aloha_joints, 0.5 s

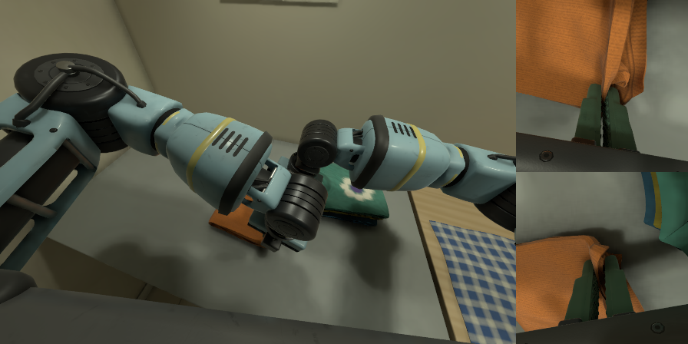R joints 114 27 -90 104 84 -77 -83, 482 -38 845, 3 20 -98, -33 -92 -20, 8. L joints 131 5 -107 116 86 -83 90, 370 -3 845, 17 15 -97, -33 -92 -20, 4. Torso joints 363. Base. Head 6 49. Camera 207 8 1261, 66 7 -75, 10 -99 0
[2.278, 0.082, -1.864, 2.021, 1.505, -1.444, 1.578, 0.04, 1.981, 0.464, -1.563, 1.818, 1.471, -1.346, -1.449, 0.07, 0.363, 0.000, 0.000, 0.000, 0.100, 0.851]

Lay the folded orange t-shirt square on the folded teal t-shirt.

[2.262, 0.069, -1.890, 2.007, 1.488, -1.432, 1.580, 0.00, 1.959, 0.468, -1.570, 1.815, 1.454, -1.326, -1.457, 0.06, 0.364, 0.000, 0.000, 0.000, 0.101, 0.851]
